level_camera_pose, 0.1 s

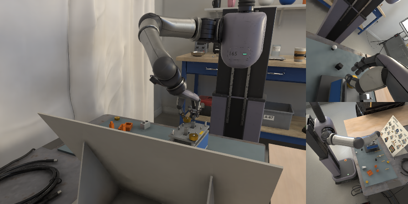R 117 278 695, 0 100 1, 91 0 41, 16, tips 22 32 101, 20 59 105, 5 61 105, -8 34 55. Base. Camera 1146, 0 31 95, 100 0 0
R529570424500600501591500541016t500500500i500500500m500500500r500500500 B500500500

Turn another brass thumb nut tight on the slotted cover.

R528570422500600500591500541045t482469502i499500500m500499500
